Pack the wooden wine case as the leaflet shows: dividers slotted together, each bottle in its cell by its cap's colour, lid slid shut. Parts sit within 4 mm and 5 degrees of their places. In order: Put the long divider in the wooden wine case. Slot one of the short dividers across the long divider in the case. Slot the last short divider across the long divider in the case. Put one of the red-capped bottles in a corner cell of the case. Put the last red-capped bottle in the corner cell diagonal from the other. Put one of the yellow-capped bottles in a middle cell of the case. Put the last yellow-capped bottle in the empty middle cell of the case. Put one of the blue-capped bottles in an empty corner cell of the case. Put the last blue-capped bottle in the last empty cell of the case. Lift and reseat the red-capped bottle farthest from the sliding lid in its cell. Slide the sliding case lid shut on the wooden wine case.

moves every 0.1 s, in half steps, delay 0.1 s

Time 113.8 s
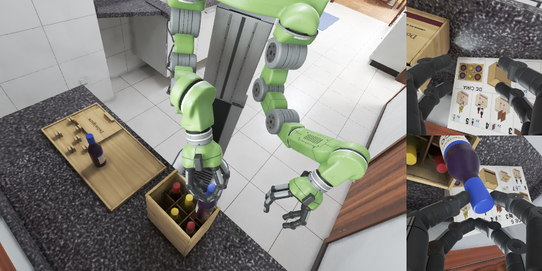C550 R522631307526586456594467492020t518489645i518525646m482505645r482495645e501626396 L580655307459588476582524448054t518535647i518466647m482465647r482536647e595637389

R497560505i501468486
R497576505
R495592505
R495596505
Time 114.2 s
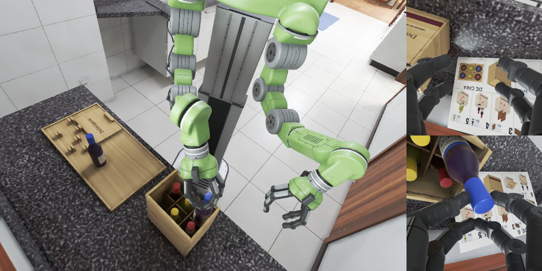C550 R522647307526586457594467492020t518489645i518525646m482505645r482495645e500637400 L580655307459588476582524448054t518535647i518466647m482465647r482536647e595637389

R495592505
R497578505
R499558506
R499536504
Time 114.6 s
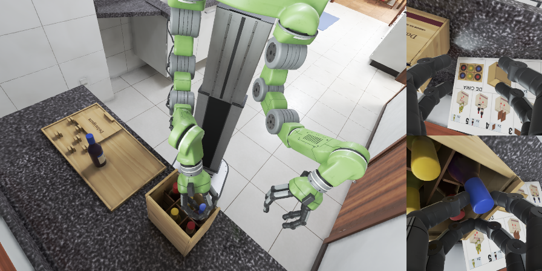C550 R521666307526586457594467492020t518489645i518525646m482505645r482495645e500646405 L580655307459588476582524448054t518535647i518466647m482465647r482536647e595637389

R499520504
R497506503
hold
hold
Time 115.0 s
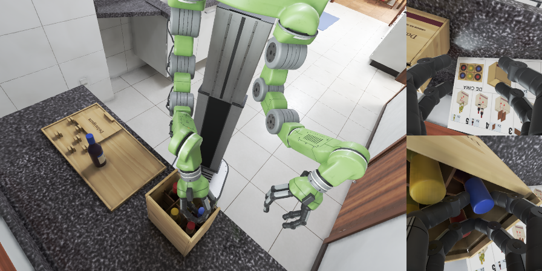C550 R521671307526586456594467492020t518489645i518525646m482505645r482495645e499647406 L580655307459588476582524448054t518535647i518466647m482465647r482536647e595637389

hold
hold
R499498504
Rt500489500i500509500
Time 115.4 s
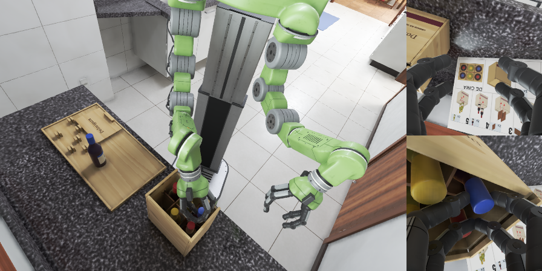C550 R521671307526586456594467492020t518489645i518525645m482505645r482495645e499647406 L580655307459588476582524448054t518535647i518466647m482465647r482536647e595637389

Rt500490498
Ri500509500
R497500503t500494500i500510500
Rt500499501i500509499
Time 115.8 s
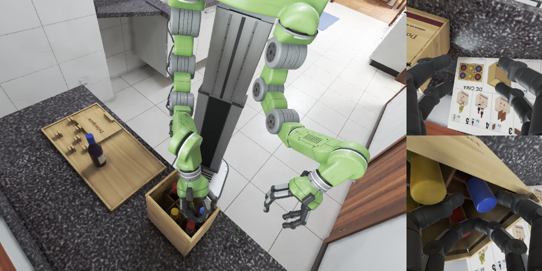C550 R521671307526586456594467492036t518480644i518533646m482505645r482495645e499647406 L580655307459588476582524448054t518535647i518466647m482465647r482536647e595637389

Rt500502502i500507500
Ri500502500
R502500502i500496501
Ri500492501
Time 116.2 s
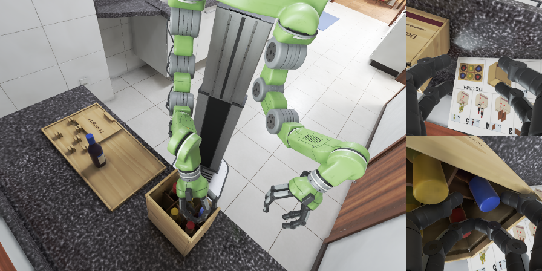C550 R521671307526586456594467492042t518481645i518538645m482505645r482495645e499647406 L580655307459588476582524448054t518535647i518466647m482465647r482536647e595637389

hold
Ri500492501
Ri500493500
hold
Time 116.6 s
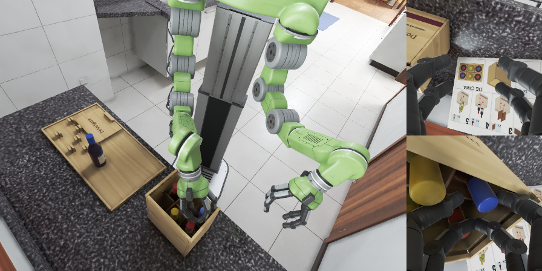C550 R522671307527586457594467492034t518481646i518531647m482505645r482495645e499647406 L580655307459588476582524448054t518535647i518466647m482465647r482536647e595637389

Ri500498498
Ri500503498
R497498503i500506498
Ri500508499
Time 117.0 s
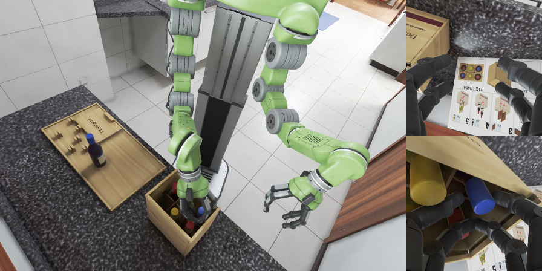C550 R521671307526586457594467492032t518481646i518529645m482505645r482495645e499647406 L580655307459588476582524448054t518535647i518466647m482465647r482536647e595637389

Ri500509500
Ri500507501
Ri500503502
Ri500498502
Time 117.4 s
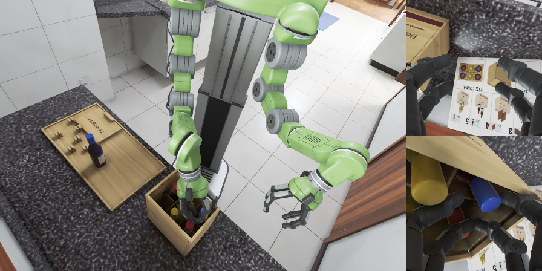C550 R521671307526586456594467492040t518481646i518537645m482505645r482495645e499647406 L580655307459588476582524448054t518535647i518466647m482465647r482536647e595637389

Ri500494502
R500500502i500492501
R497496503i500489500
R497476505i500489498
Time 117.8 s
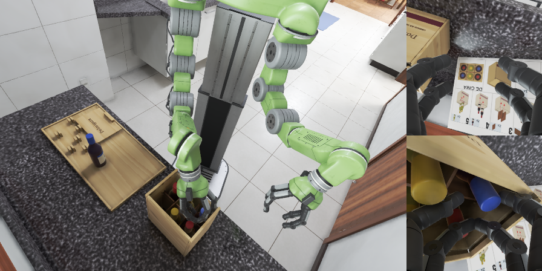C550 R521671307527586457594467492036t518481646i518533647m482505645r482495645e499647406 L580655307459588476582524448054t518535647i518466647m482465647r482536647e595637389

R492454508500500502500i500494498
R475434513497504503500i500502498
R452430520497508503500i500506499
R426450526495512505500t500499500i500506500
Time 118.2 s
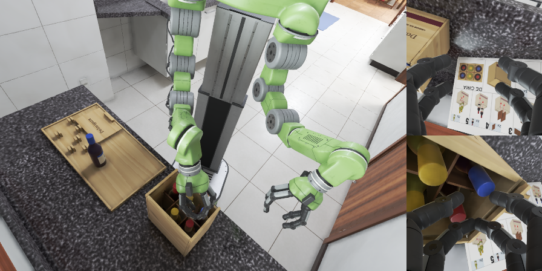C550 R518661309524586455594468491030t518481646i518527645m482505645r482495645e498644405 L580655307459588476582524448054t518535647i518466647m482465647r482536647e595637389

R406476528494516509500i500504501
R397490530493518511500t500498500
R396492532493518511500t500499501i500501501
R397494536493518511500t500499501
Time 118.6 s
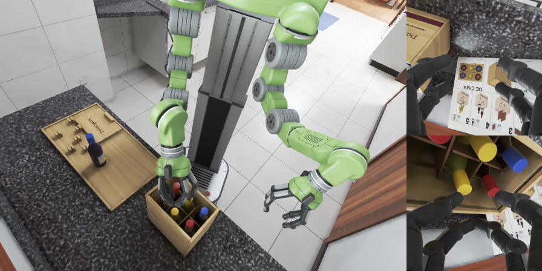C550 R498655314513585448595473481037t518480646i518532646m482505645r482495645e491647410 L580655307459588476582524448054t518535647i518466647m482465647r482536647e595637389

R397494538493518511500
R399494541493520511500
R402496545493520511500
R405498550493520513500
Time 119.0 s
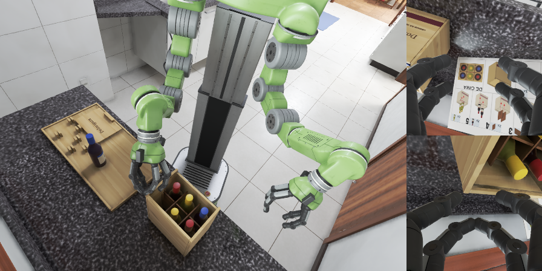C550 R478654321502583444593478471038t518479647i518533646m482505645r482495645e487650416 L580655307459588476582524448054t518535647i518466647m482465647r482536647e595637389

R406500555493520513500
R409500559495520513500
R412502562495520513500
R416502565495520513500
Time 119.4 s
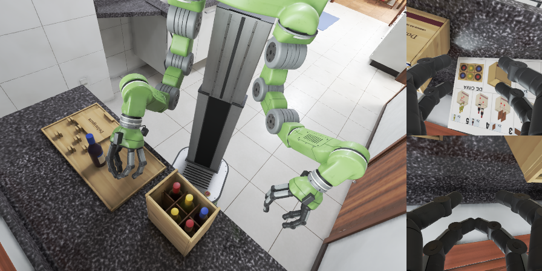C550 R457654332486579441590485459038t518479647i518533646m482505645r482495645e483655425 L580655307459588476582524448054t518535647i518466647m482465647r482536647e595637389

R419502570495522513500
R422504575495522513500
R425506577497522514500
R429508580497522514500
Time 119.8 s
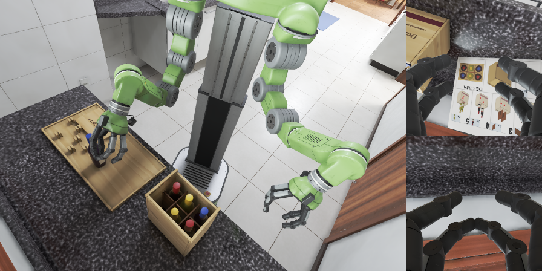C550 R437655348468574441583491444038t518479647i518533646m482505645r482495645e481662437 L580655307459588476582524448054t518535647i518466647m482465647r482536647e595637389

R430510581496522516500
R437512580496522516500
R444514575497520514500
R461514557498514510500
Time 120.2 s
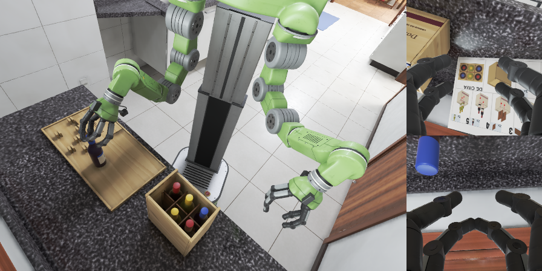C550 R422657365451568445573498432038t518479647i518533646m482505645r482495645e484667449 L580655307459588476582524448054t518535647i518466647m482465647r482536647e595637389

R475512537499510506500
R488506518
hold
R500500502
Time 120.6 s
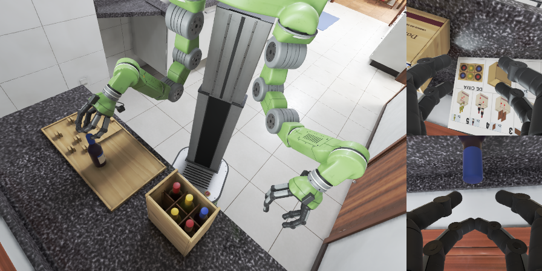C550 R417659372446566448569500428038t518479647i518533646m482505645r482495645e485668452 L580655307459588476582524448054t518535647i518466647m482465647r482536647e595637389

hold
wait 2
R502498502
hold
R502500500
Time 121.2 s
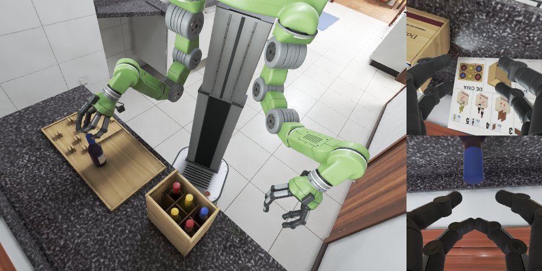C550 R417659372446566448569500428038t518479647i518533646m482505645r482495645e485668452 L580655307459588476582524448054t518535647i518466647m482465647r482536647e595637389

hold
hold
hold
R501512504t500497500i500492500m500510500r500491500
R501528504t500494500i500494500m500523502r500476502
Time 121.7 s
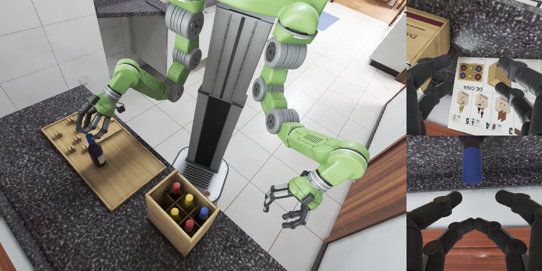C550 R418659371446566448569500428038t518479647i518533646m482505645r482495645e485668452 L580655307459588476582524448054t518535647i518466647m482465647r482536647e595637389

R501532504m500523502
R500526502m500516502
R500514502r500494500
Rm500502500
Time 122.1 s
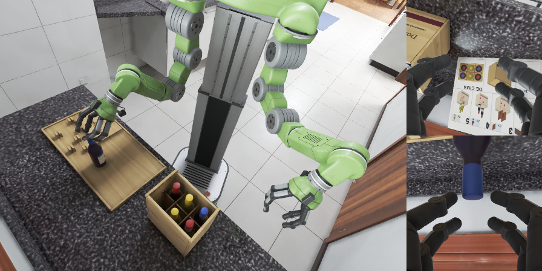C550 R418665372446566448569500428038t518473647i518527646m482526647r482474647e487670455 L580655307459588476582524448054t518535647i518466647m482465647r482536647e595637389

hold
hold
Rt500505500i500496500m500495500r500505500
R500498502
Rt500505500i500496500m500495500r500505500
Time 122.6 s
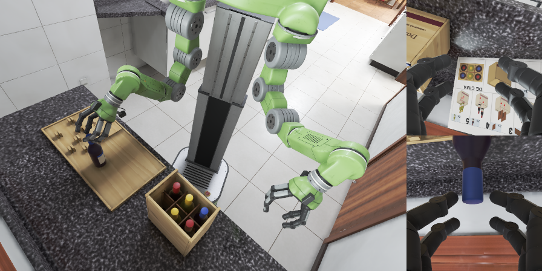C550 R418666372446566448569500428032t518477647i518524646m482525647r482475646e488670455 L580655307459588476582524448054t518535647i518466647m482465647r482536647e595637389

Rt500505500i500496500m500495500r500505500
Rt500505500i500496500m500495500r500505500
Rt500501500i500496500m500495500r500505500
Rt500499500i500496500m500495500r500505500
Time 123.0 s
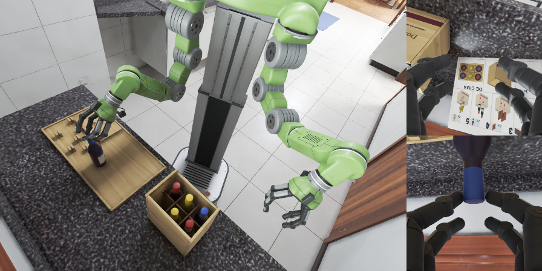C550 R418666372446566448569500428024t518481647i518520646m482520647r482480646e488670455 L580655307459588476582524448054t518535647i518466647m482465647r482536647e595637389

Ri500496500m500495500r500505500
R500498502i500496500m500495500r500505500
Ri500495500m500495500r500505500
Ri500501500m500495500r500505500
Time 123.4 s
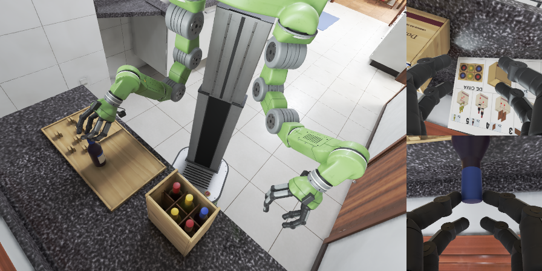C550 R418666372446566448569500428023t518478647i518517647m482513647r482487647e487670455 L580655307459588476582524448054t518535647i518466647m482465647r482536647e595637389

Rm500495500r500505500
Rm500495500r500505500
Rm500495500r500505500
Rt500502499i500499499m500499499r500501499
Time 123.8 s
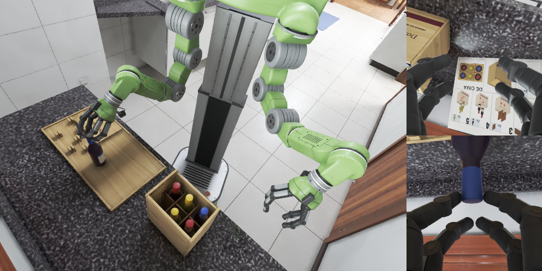C550 R418666372446566448569500428024t518479647i518518647m482508647r482493647e487670455 L580655307459588476582524448054t518535647i518466647m482465647r482536647e595637389

Rt500511496i500485494m500487493r500512493
Rt500520492i500473488m500475485r500524485
Rt500526488i500466482m500469479r500531480
Rm500470480
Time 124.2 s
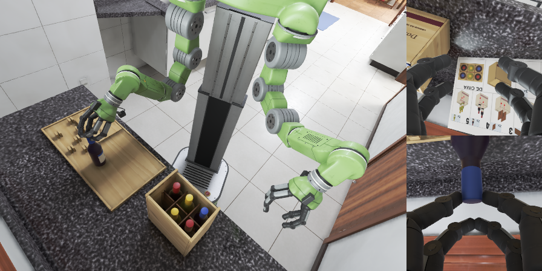C550 R418666371446566448569500428018t518481646i518515645m482505645r482495645e487670455 L580655307459588476582524448054t518535647i518466647m482465647r482536647e595637389

Ri500468483
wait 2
R502480500
R507458495500502500500
R517436481500506500500
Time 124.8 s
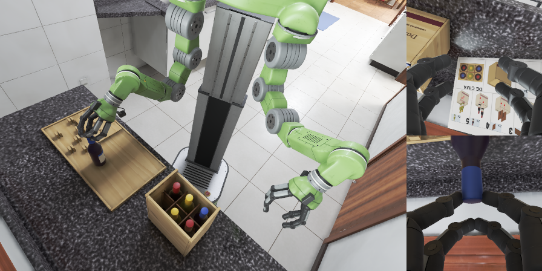C550 R418663371446566448569500428018t518482646i518516645m482505645r482495644e486669453 L580655307459588476582524448054t518535647i518466647m482465647r482536647e595637389

R527424469500510500500
R538414459500514502500
R544412452500514500500
R546412451500514500500
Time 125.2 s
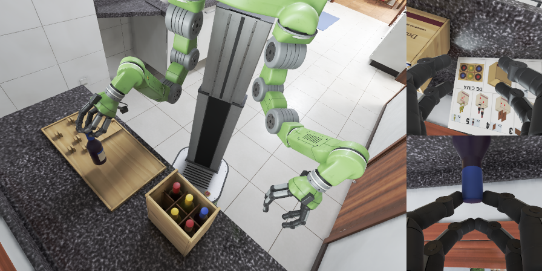C550 R424648364441566453563501422018t518482646i518516646m482505645r482495644e483661439 L580655307459588476582524448054t518535647i518466647m482465647r482536647e595637389

R548412451498516500500
R550414450498516500500
R553418448500516500500
R559424448500518500500
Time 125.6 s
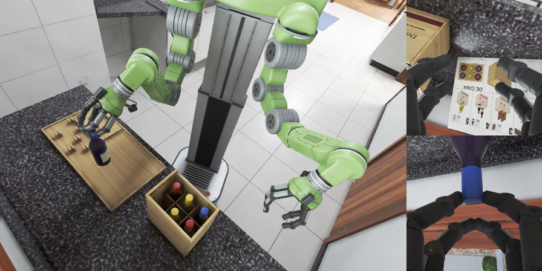C550 R434630352436566459554500416018t518482646i518516645m482505645r482495644e486648422 L580655307459588476582524448054t518535647i518466647m482465647r482536647e595637389

R565430447500520502500
R572436446500520502500
R575442447498520500500
R579448448498520500500
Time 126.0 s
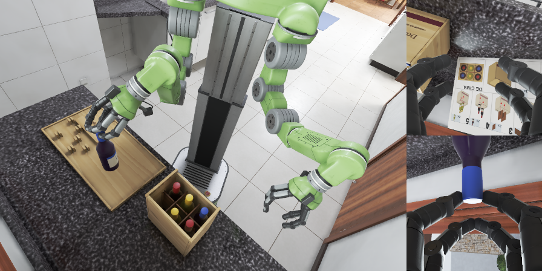C550 R448616340431565470541501409018t518482646i518516646m482505645r482495644e495632408 L580655307459588476582524448054t518535647i518466647m482465647r482536647e595637389

R583454449500520502500
R589468452500520502500
R592482455498520500500
R595494460498520500500
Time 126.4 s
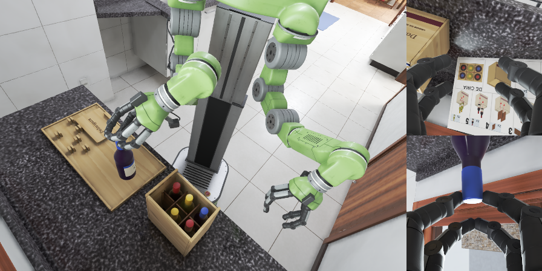C550 R467609329426565481526501403018t518482646i518516645m482505645r482495644e506616398 L580655307459588476582524448054t518535647i518466647m482465647r482536647e595638389

R592500463498520500500
R581504469500518500500
R565506476498514500500
R546506486498508500500
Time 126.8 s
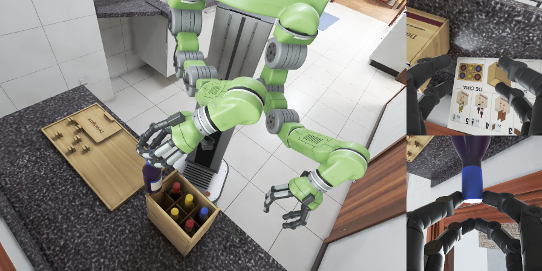C550 R486610320424564492511501401018t518482646i518516645m482505645r482495644e516603392 L580655307459588476582524448054t518535647i518466647m482465647r482536647e595638389

R528504494498506498500
R512500501
hold
hold
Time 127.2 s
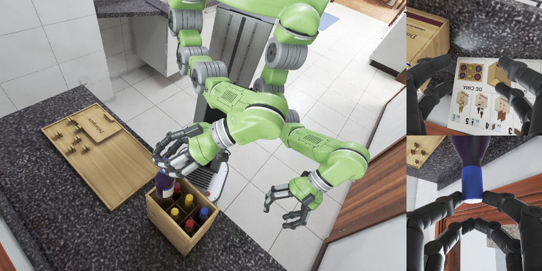C550 R492611318424564495507500400018t518482646i518516645m482505645r482495644e518600390 L580655307459588476582524448054t518535647i518466647m482465647r482536647e595637389

hold
hold
hold
R498496508
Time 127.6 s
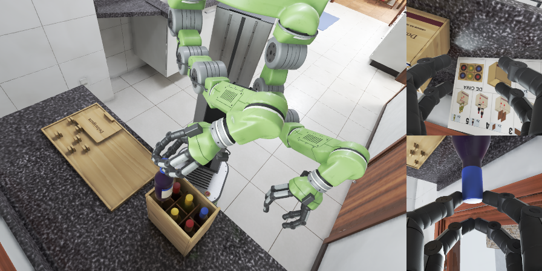C550 R491611318424565495507500400018t518482646i518516646m482505645r482495644e518600390 L580655307459588476582524448054t518535647i518466647m482465647r482536647e595637389

hold
hold
R498496508
hold
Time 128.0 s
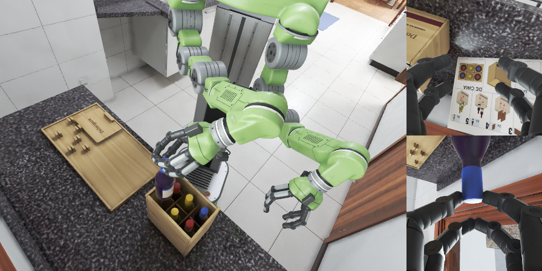C550 R491611318424565495507500400018t518482646i518516645m482505645r482495644e518600390 L580655307459588476582524448054t518535647i518466647m482465647r482536647e595637389

hold
R500518508500500502500
R498540508498500502500e499534506
R496554507e496536509
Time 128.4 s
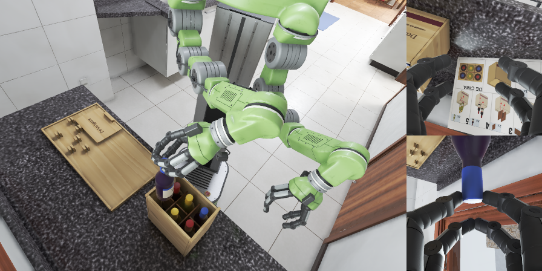C550 R491612318424564494507500400018t518482646i518516645m482505645r482495644e518602391 L580655307459588476582524448054t518535647i518466647m482465647r482536647e595637389

R494554507e494534509
R494558507
R497556505
R499556506
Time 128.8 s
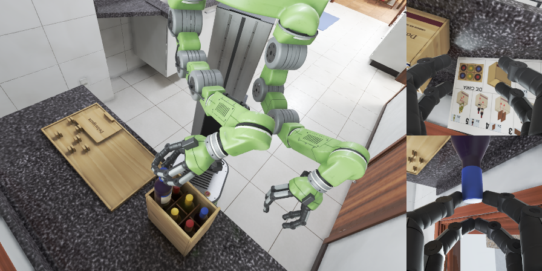C550 R490627319423564494507499400018t518482646i518516645m482505645r482495644e517613393 L580655307459588476582524448054t518535647i518466647m482465647r482536647e595638389

R499560506
R501576506
R501590506
R501598504
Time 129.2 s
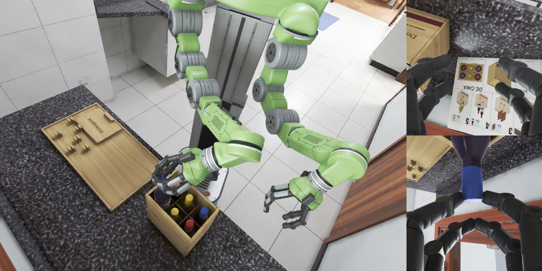C550 R491642319423564494507499400018t518482646i518516645m482505645r482495644e517625395 L580655307459588476582524448054t518535647i518466647m482465647r482536647e595638389

R499594504
R499578504
R499560506
R501536506
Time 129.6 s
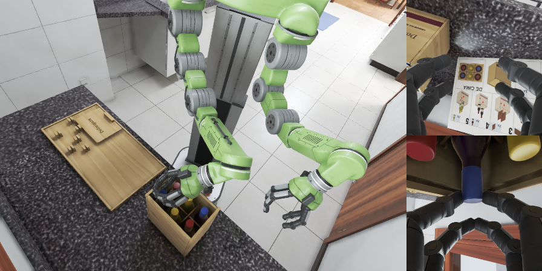C550 R490662319423564494507499400018t518482646i518516645m482505645r482495644e516634396 L580655307459588476582524448054t518535647i518466647m482465647r482536647e595638389

R501520506
R501506504
R499500504
hold
